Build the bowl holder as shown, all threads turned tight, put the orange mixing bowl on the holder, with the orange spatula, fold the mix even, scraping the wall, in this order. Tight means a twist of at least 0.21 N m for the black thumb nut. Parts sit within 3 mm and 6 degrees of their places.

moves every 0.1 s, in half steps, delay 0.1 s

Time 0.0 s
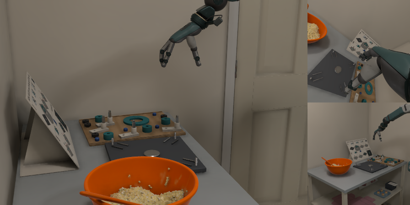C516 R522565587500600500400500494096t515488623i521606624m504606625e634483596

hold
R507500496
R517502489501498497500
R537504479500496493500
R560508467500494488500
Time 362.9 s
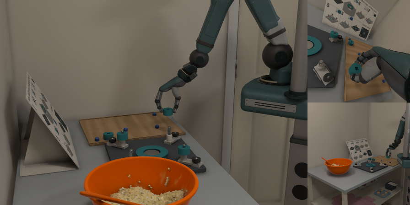C516 R514621635496599485402500521033t515522624i524570626m507569626e583491641

R499502392499474498500
R500500406499478498500
R501500431498484501500
R503500456498490501500
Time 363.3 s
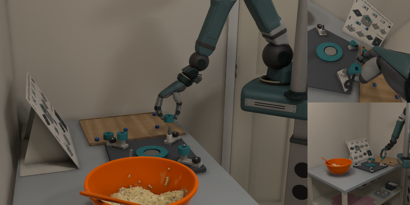C516 R514621616500599485400500502033t515521624i524570625m507569626e582491634

R500500477
hold
hold
hold
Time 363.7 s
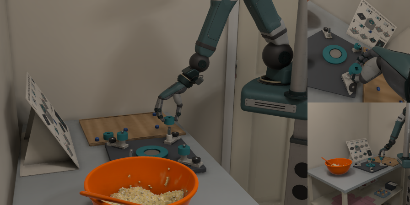C516 R514622612500599485400500500033t515521624i524570625m507569626e582491632

R502500499
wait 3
R500508500
R500516500
R498520501
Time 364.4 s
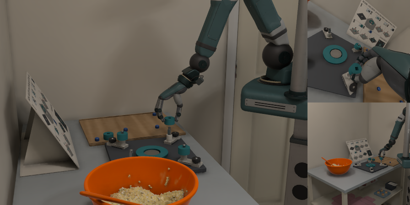C516 R514622611500599484400500500033t515521624i524570625m507569626e581492632

R500520500
R500518500
R500516500
R500510500
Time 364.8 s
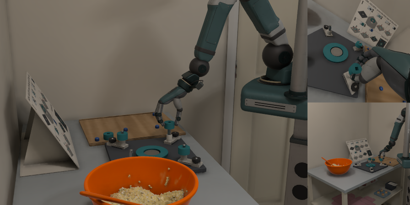C516 R514626611500599484400500500033t515521624i524570625m507569626e577494631

R500504500
hold
hold
hold
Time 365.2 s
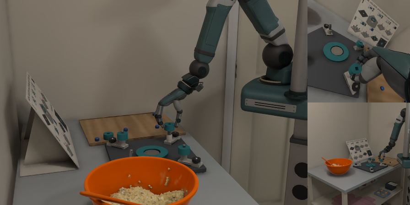C516 R514628611500599484400500500033t515521624i524570625m507569626e576495630

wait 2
R500500500507490500500
R501500497514480500500
R500500496517476504500
R501502497517476504500
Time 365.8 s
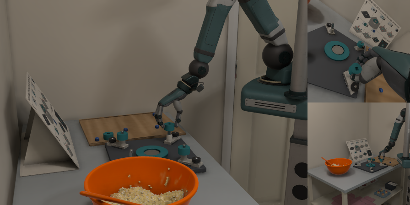C516 R514628611501599489400500493033t515521624i524570625m507569626e576495630

R501502497518476503500
R501502497517476501500
R501502497517476504500
R501502497515476505500
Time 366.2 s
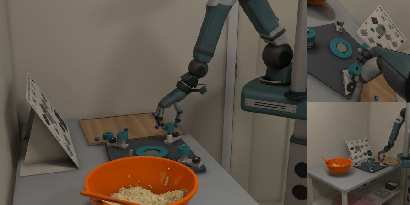C516 R514628611499600501403500475033t515522624i524570625m507569626e576495629

R502504499515478505500
R502506499512482504500
R502512499
R500518500
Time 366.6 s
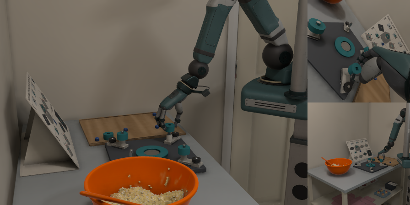C516 R514629611495599511408500460033t515522624i524570625m507569626e576495629

R500520500
R500520500t501505500i499497500
Rt500502500i500499500m500499500
Rt500499500i500501500m500501500
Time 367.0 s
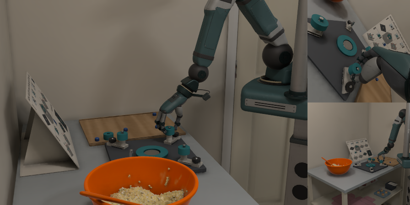C516 R514632611495599512409500459033t515522624i524570625m507569626e572497628

R500502500t500497500i500503500m500504500
Rt500495500i500505500m500506500
Rt501491500i500510500m500512500
Rt500495500i500507500m500508500
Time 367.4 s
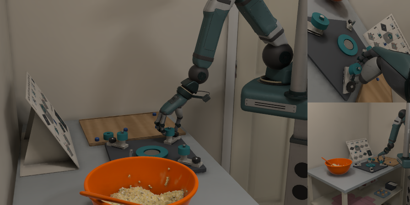C516 R514633611495599512409500459039t515519625i524573626m507573626e572498627

hold
Rm500500499
hold
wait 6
R501480502
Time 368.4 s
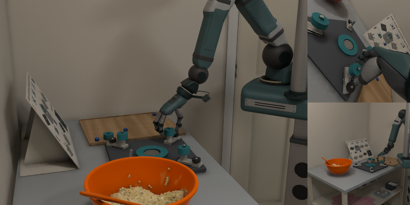C516 R514633611495599512409500459051t515513625i524580626m507580625e572498627

R495462503
R469460510497510499500
R436472519492520498500
R408486527489528497500
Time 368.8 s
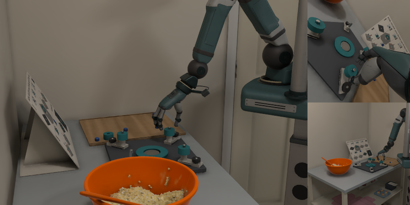C516 R512627612495599511408500462051t515513625i524580626m507580625e576495629

R395494532486530497500
R391498537487530499500
R391500537486530500500
R391500537486530500500
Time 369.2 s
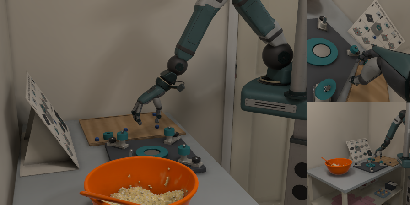C516 R491626617499600503402500481051t515513625i524580626m507580625e568500632

R391500537486530500500
R391500537487528501500
R395502535487526501500
R415518530489520502500
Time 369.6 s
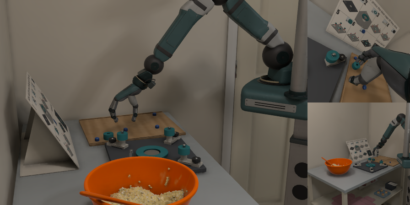C516 R469626624500600492400500503051t515513625i524580626m507580625e558509635

R440532521492514503500
R468538513497508502500
R487536506
R498522504
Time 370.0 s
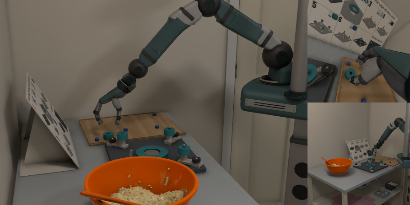C516 R455631628499599487401501514051t515513625i524580626m507580625e549519637

hold
R501500502
hold
hold
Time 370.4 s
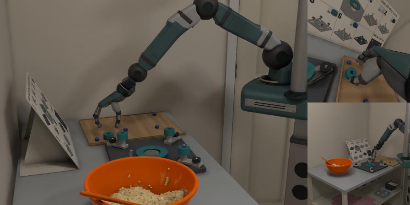C516 R454634628498599487401500514051t515513625i524580626m507580625e548521637

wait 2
R500510500
R500522500
R500536500
R500540500
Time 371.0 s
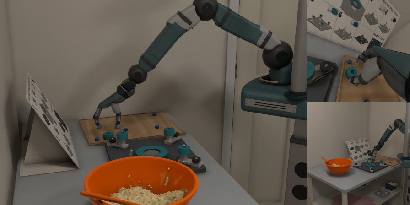C516 R454636628498599487401500514051t515513625i524580626m507580625e547522637

R500534500
R500522500
R500512500
hold
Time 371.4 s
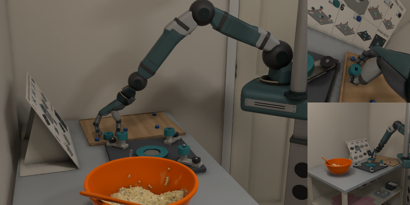C516 R454643628498599487401500514051t515513625i524580626m507580625e545527637

hold
hold
Rt500505500i499495500m500495500
hold
Rt500505500i500495500
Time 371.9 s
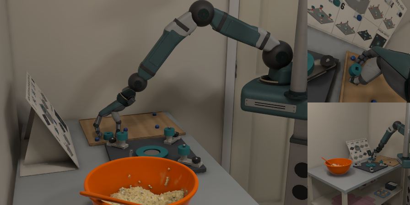C516 R454643628498599487401500514047t515515625i524577626m507578625e545527637

Rt500505500i500494500m500495500
Rt500504500i500494500m500495500
Rt500504500i500494500
Rt500505500i500494500m500495500
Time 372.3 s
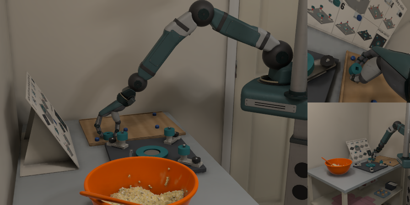C516 R454643628498599487401500514036t515520625i524571626m506572625e545527637

Rt500502500i500498500m500499500
Rt501506499i500497499m500498499
Rt501507498
Rt501509498i499495499m500496499
hold
Ri499494499
